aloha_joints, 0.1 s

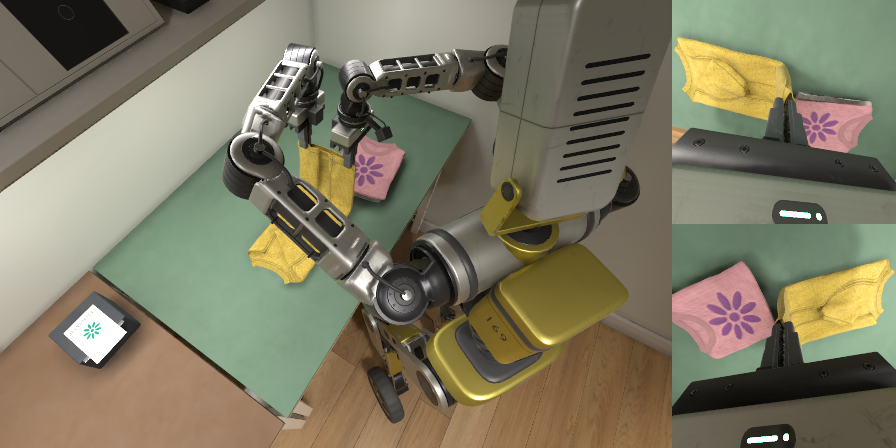R joints 105 -4 -90 72 -71 89 -135, 407 115 964, -6 9 -99, -53 84 11, 3. L joints 116 28 -113 75 -67 92 74, 514 184 964, -5 9 -100, 53 -84 -10, 4. Torso joints 319. Base. Camera -78 375 1595, 47 -21 -86, -44 -90 -2
[2.020, 0.488, -1.978, 1.316, -1.173, 1.597, 1.298, 0.04, 1.837, -0.076, -1.575, 1.260, -1.235, 1.551, -2.364, 0.03, 0.319, 0.000, 0.000, 0.000]

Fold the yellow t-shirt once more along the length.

[2.046, 0.572, -1.977, 1.400, -1.181, 1.591, 1.300, 0.06, 1.858, -0.141, -1.572, 1.232, -1.236, 1.561, -2.327, 0.03, 0.319, 0.000, 0.000, 0.000]
